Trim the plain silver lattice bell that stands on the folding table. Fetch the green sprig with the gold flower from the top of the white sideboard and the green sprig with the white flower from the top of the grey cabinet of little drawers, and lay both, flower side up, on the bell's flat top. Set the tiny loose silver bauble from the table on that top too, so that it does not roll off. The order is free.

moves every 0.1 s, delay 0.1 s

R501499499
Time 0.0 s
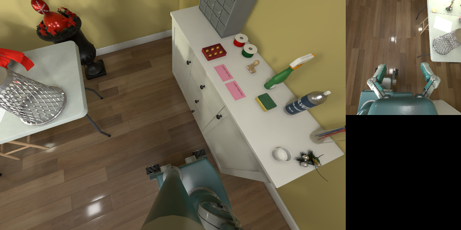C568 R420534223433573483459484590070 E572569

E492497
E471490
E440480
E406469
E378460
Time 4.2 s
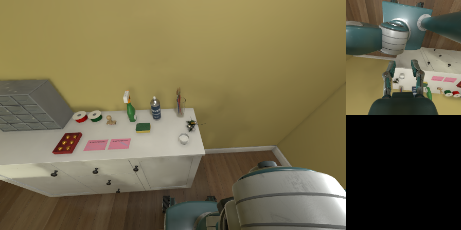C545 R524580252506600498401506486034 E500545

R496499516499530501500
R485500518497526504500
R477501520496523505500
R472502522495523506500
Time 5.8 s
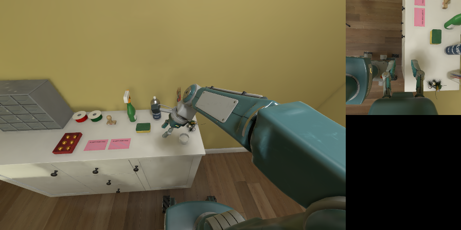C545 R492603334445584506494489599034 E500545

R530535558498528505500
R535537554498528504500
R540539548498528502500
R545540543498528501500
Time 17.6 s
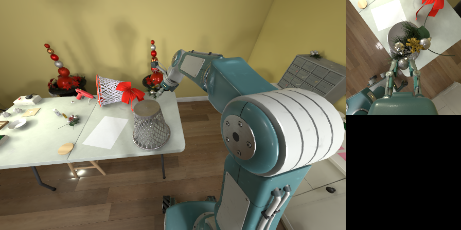C545 R484587376450583526547500588022 E500545

R497516504500501500500
R495529508500502499500
R494537511500503499500
R495541509500502499500
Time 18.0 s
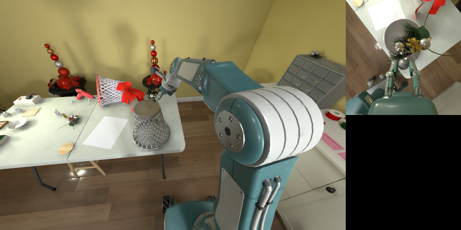C545 R482597379452583527549500587022 E500545

R496539506500501499500
R498531502
R500520500
R502508499
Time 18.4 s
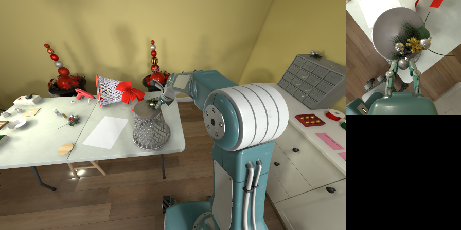C545 R480612382453584527550500586022 E500545

R502501499
hold
R501498499
hold
R502500499500501500500
R502502499
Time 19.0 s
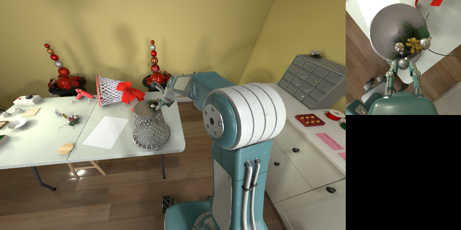C545 R481614382453584528551500586022 E500545

R502504499
R501504499
R501503498
R501498499
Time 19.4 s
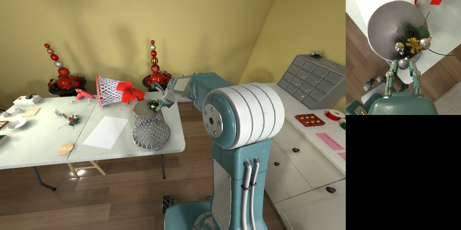C545 R481616382453584528551500586022 E500545

R501497499
hold
hold
hold
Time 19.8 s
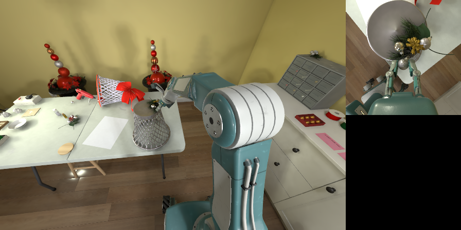C545 R481616382453584528551500586022 E500545

hold
R501498498500500500511
hold
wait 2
R501496499
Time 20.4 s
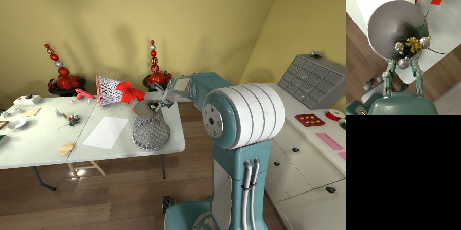C545 R481616382454584528551500586033 E500545

R501490499
R501481499
R501469499
R502459498
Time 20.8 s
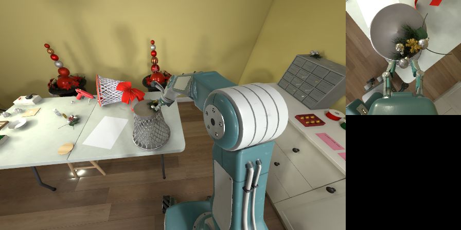C545 R481612381453584528551500586033 E500545

R504452494
R507450486
R510451476
R514457468
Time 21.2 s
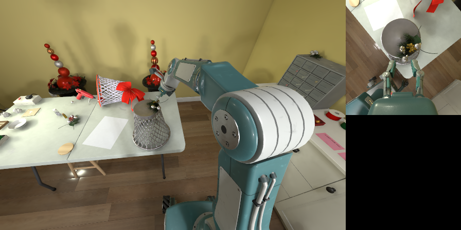C545 R482593379453584528551500586033 E500545

R517467461
R517476460
R515485465
R511492475500500500500
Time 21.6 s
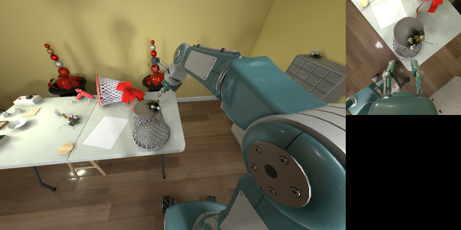C545 R488579364453584528551500586033 E500545

R506496487
hold
hold
hold
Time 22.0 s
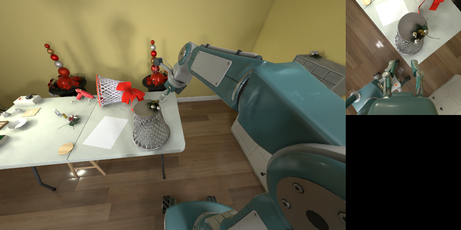C545 R491577357453584528551500586033 E500545

hold
B501500499
B504498493
B509494483
B515490472
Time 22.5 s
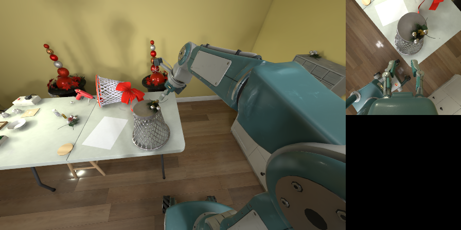C545 R491577357453584528551500586033 E500545

B521486463
B526483454
B530480445
B534477438
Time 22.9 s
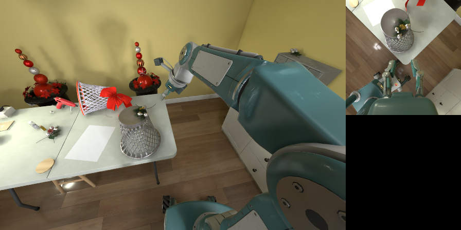C545 R492577357453584528551500586033 E500545

B537475432
B539473427
B540471423
B542470420
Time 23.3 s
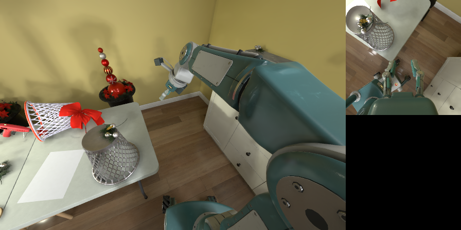C545 R492577357453584528551500586033 E500545

B543470419
B543470419
B541470421
B540472424
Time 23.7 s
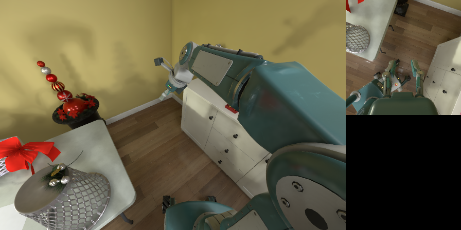C545 R492577357453584528551500586033 E500545

B538473428
B536476433
B532478439
B528481446
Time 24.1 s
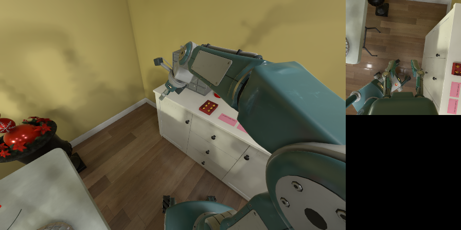C545 R491577357453584528551500586033 E500545

B524484455
B519488465
B514491474
B508495484
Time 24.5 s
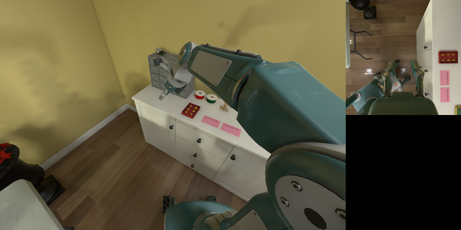C545 R491577357453584528551500586033 E500545

hold
B502503498
B503509497
B506515494
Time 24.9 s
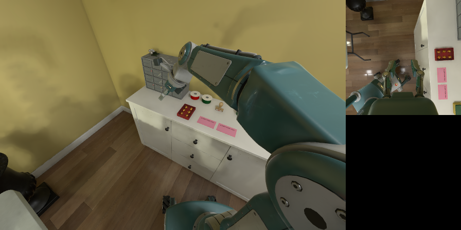C545 R491577357453584528551500586033 E500545

B509521492
B512526490
B514531487
B515536485
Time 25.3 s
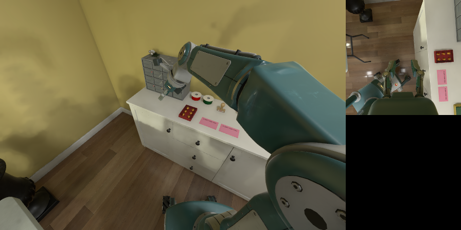C545 R490577357453584528551500586033 E500545

B517541483
B519546482
B521550480
B523554478
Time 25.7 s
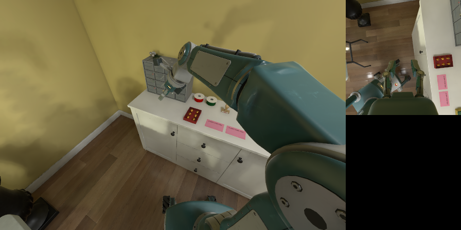C545 R490577357453584528551500586033 E500545

B525557476
B526560475
B527562474
B528564474
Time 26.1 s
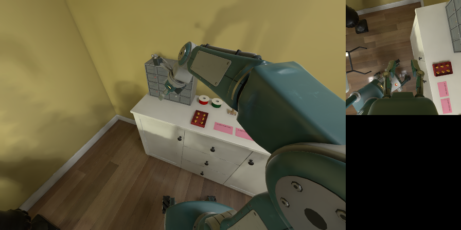C545 R491577357453584528551500586033 E500545

B529566473
B530567472
B530568472
B530568472
